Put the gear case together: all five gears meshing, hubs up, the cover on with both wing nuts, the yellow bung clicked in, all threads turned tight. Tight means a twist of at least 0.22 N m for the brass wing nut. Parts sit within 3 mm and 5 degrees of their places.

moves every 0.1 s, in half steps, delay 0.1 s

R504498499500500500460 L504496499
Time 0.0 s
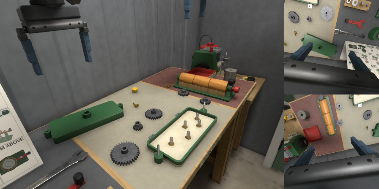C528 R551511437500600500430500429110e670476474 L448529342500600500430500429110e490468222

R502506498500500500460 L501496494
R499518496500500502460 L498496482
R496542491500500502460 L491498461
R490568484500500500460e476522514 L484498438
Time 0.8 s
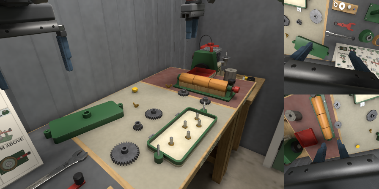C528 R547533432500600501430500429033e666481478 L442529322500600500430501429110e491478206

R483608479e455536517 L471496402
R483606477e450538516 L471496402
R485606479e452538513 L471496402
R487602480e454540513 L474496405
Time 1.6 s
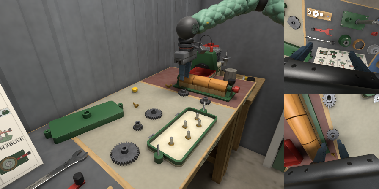C528 R541576425500600500430500429033e651496483 L429529285500600501430501429110e494506182

R502516500 L498494482e510480500
R502504500
hold
hold
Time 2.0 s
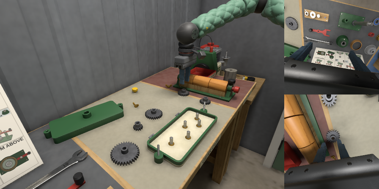C528 R541579425500600500430500429033e650497484 L429529282500600500430500429110e498504180

L504496499
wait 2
R504496501 L508494498
R504494501 L508492498
hold
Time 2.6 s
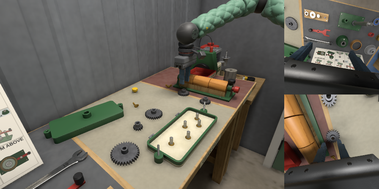C528 R541579425500600500430500429033e650497484 L429528282500600500430500429110e498504180

hold
hold
R501510496
R501524494
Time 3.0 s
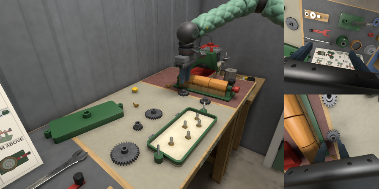C528 R541579425500600500430500429033e650497484 L429528282500600500430500429110e498504180

R501542494
R499550496
R501542496e476520503
R502526498
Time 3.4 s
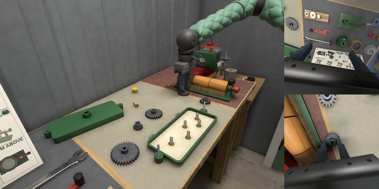C528 R540587424500600500430500429033e647501485 L429528282500600500430500429110e498504180

hold
hold
hold
R502498502
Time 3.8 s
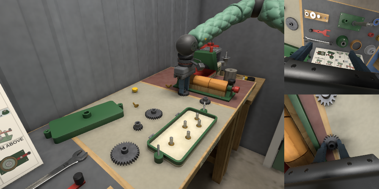C528 R540591423500600500430500429033e646502485 L429528282500600500430500429110e498504180

hold
hold
R502498500
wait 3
R502498500500500500467
hold
hold
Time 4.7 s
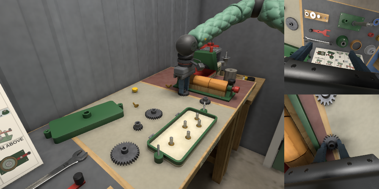C528 R540591424500600500430500429027e646502485 L429528282500600500430500429110e498504180

hold
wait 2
R502490502
R502478502
R503456497
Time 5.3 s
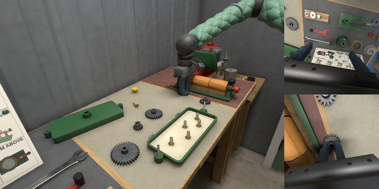C528 R540589424500600500430500429020e646502485 L429528282500600500430500429110e498504180

R503432493e502472489
R502418483e499464486
R501424469e490466484
R501438452e477468481
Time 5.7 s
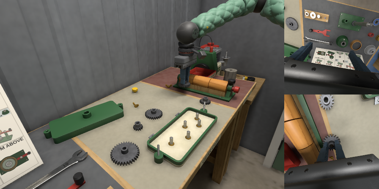C528 R540576421500600500430500429020e648497483 L429528282500600500430500429110e498504180

R500458438e465472479
R501472422e452474478
R500488410e439480475
R500502402e430482471
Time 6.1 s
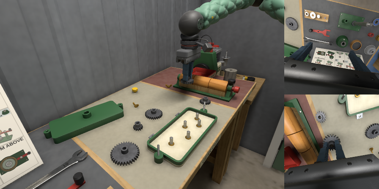C528 R540569407500600501430500429020e642489478 L429528282500600500430500429110e498504180

R500510393e420482465
R500512391498500500500e417484461
R502516391e414486458
R502520401e417492460
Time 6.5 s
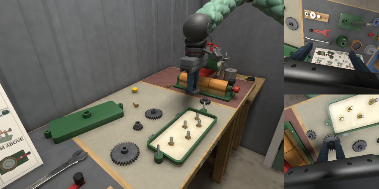C528 R539572384500600500430500429020e628484471 L429528282500600500430500429110e498504180

R500522420e426498464
R502522446
R503520470
R504512489
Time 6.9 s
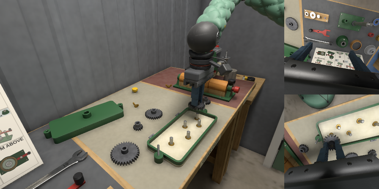C528 R539577369500600500430500429020e614482464 L429528282500600500430500429110e498504180

hold
R502498500
hold
hold
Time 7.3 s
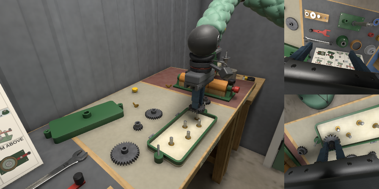C528 R539578368500600500430500429020e612483463 L429528282500600500430500429110e498504180

R502506500
R502516498
R502522498
R502522500
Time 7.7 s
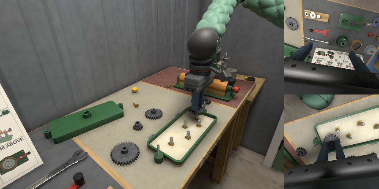C528 R539581368500600500430500429020e611484463 L429528282500600500430500429110e498504180

R502522502e485512499
R502526502
R502534502
R502536502
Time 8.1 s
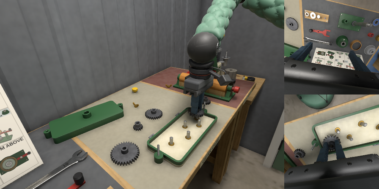C528 R538583368500600500429500429021e610485463 L429528281500600500430500429110e498504180

hold
R502538502
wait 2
R502512502
R504488501
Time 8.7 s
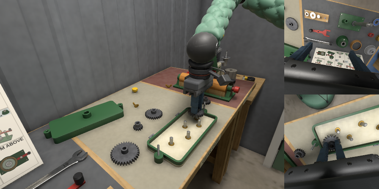C528 R538583368501600500429501429021e609485463 L429528282500600500430500429110e498503180

R509478502e508492500
R515472501e510486498
hold
R508490498
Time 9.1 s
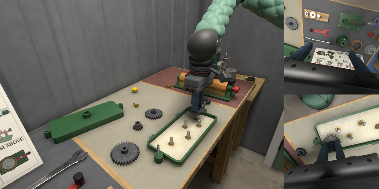C528 R540580368500600500430500429020e612483463 L429528282500600500430500429110e498504180

hold
hold
R502508502
R502516502
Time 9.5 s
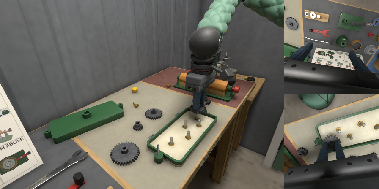C528 R540580368500600500430500429020e612483463 L429528282500600500430500429110e498504180

R502520502
R502520502
R504522499
R502522500
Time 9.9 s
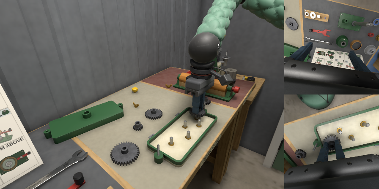C528 R540584369500600500430500429020e611486464 L429528282500600500430500429110e498504180

R502518500e483510496
R502514502
hold
hold
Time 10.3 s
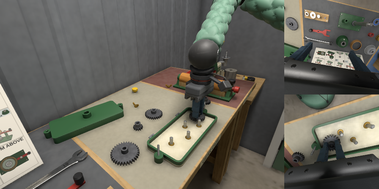C528 R540588369500600500430500429020e609487464 L429528282500600500430500429110e498504180

hold
R502498500500500500513
hold
hold
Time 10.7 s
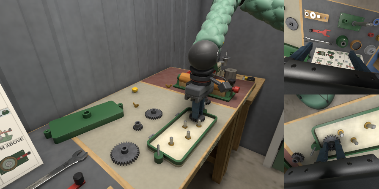C528 R540589368500600500430500429032e609487464 L429528282500600500430500429110e498504180

hold
R502492502
R502482500
R505464503
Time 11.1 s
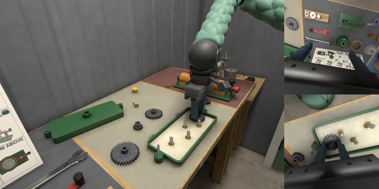C528 R540588369500600500430500429033e609487464 L429528282500600500430500429110e498504180

R509446510
R518442527e542482511
R528450543e558486522
R539466563e572502535
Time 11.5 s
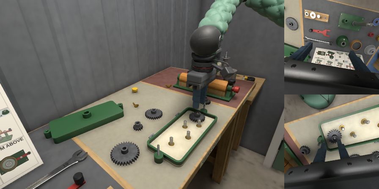C528 R542578372500600500430500429033e616483465 L429528282500600500430500429110e498504180

R547480580e584516544
R551492587e588524545
R551504587e587528542
R544514574e571530533
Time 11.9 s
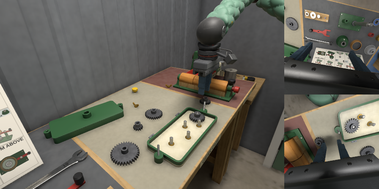C528 R552575389500600499430500429033e635485474 L429528282500600500430500429110e498504180

R535526556
R523528536
R512524518
R505516505
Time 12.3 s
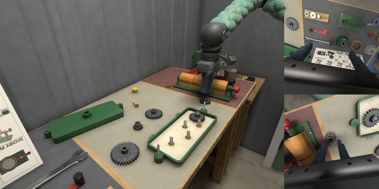C528 R558580400500600499430500429033e649491481 L429528282500600500430500429110e498504180

hold
hold
hold
hold
R502508500
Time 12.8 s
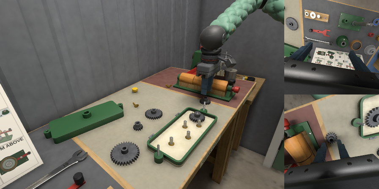C528 R558582400500600500430500429033e649492481 L429528282500600500430500429110e498504180

R504518501
R504530501e484514504
R504538499e480516503
R502532500
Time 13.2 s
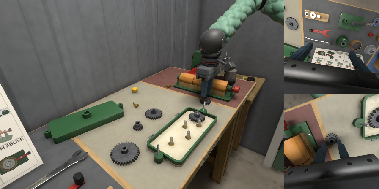C528 R558586400500600500430500429033e648494482 L429528282500600500430500429110e498504180

R502520500
hold
hold
hold
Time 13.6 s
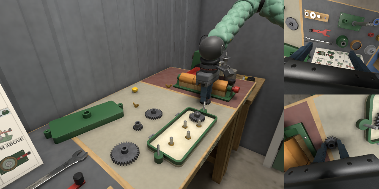C528 R558591400500600500430500429033e646496482 L429528282500600500430500429110e498504180

hold
R502498502500500500467
hold
hold
R502498500
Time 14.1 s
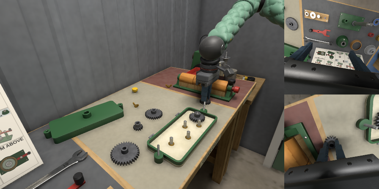C528 R558591400500600500430500429020e646496482 L429528282500600500430500429110e498504180

R502496500
R502484500
R502468498
R498448492500498502500
R494436483500496502500e493470485
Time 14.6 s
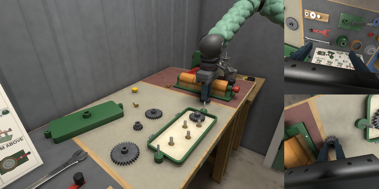C528 R558588400500600500430500429020e647495482 L429528282500600500430500429110e498504180

R484440467500496500500e470464478
R471450447500494500500e442466470
R459466427500494500500e413472462
R451476413500494500500e398476456
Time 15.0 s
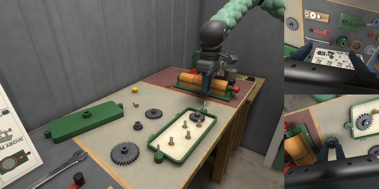C528 R554576393500600500432500427020e642488477 L429528282500600500430500429110e498504180

R449488405500492500500e388482450
R447494401500492500500e385488444
R447496401498492502500e388492440
R447498403498492502500e391496437
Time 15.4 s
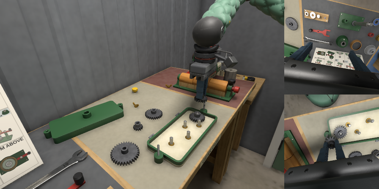C528 R543573374501600501436501423020e620482467 L429528282500600500430500429110e498504180

R448500407498492500500e397500435
R450506409500492500500
R460514423500494502500
R468520440498496502500
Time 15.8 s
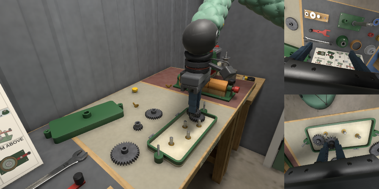C528 R530575351501600501441501419020e595481450 L429528282500600500430500429110e498503180

R482522465498496500500
R495518487e472514484
R502508498
R504500499
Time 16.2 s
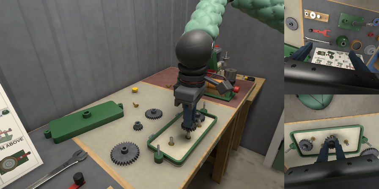C528 R526579345501600500443500418020e589483446 L429528282500600500430500429110e498503180

hold
R502498500
hold
R502504500
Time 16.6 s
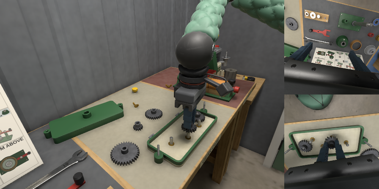C528 R526580345500600500443500418020e589483446 L429528282500600500430500429110e498503180

R502512500
R502518500
R502520500
R504520499
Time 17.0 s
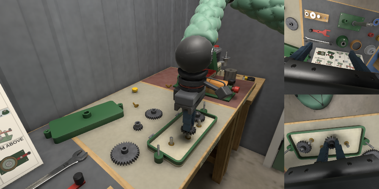C528 R526582345500600500443500418020e588484446 L429528282500600500430500429110e498503180

R502520500
R502516500
R502512500
hold
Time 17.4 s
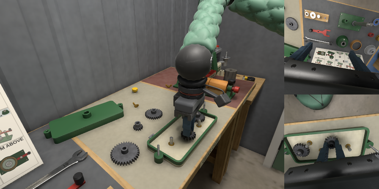C528 R526587345500600500443500418020e586487446 L429528282500600500430500429110e498503180

hold
hold
R502500500500500502513
hold
hold
